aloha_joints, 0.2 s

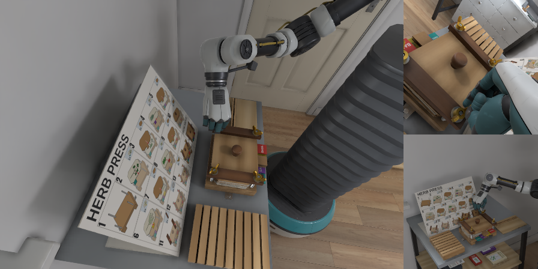R joints 23 30 79 59 -82 -55, 501 -351 116, 0 1 -100, 63 78 0, 0, tips 21 44 80, 17 50 125, 7 44 74, -10 41 66, -22 39 60. Torso joints 460. Base. Camera 841 -142 608, -46 -37 -80, -70 71 8
[0.396, 0.519, 1.381, 1.025, -1.432, -0.958, 0.00, 0.021, 0.044, 0.080, 0.017, 0.050, 0.125, 0.007, 0.044, 0.074, -0.010, 0.041, 0.066, -0.022, 0.039, 0.060, 0.460, 0.000, 0.000, 0.000]

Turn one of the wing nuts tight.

[0.409, 0.521, 1.362, 1.020, -1.429, -0.975, 0.00, 0.021, 0.044, 0.080, 0.017, 0.049, 0.125, 0.007, 0.043, 0.075, -0.010, 0.040, 0.067, -0.022, 0.039, 0.060, 0.460, 0.000, 0.000, 0.000]
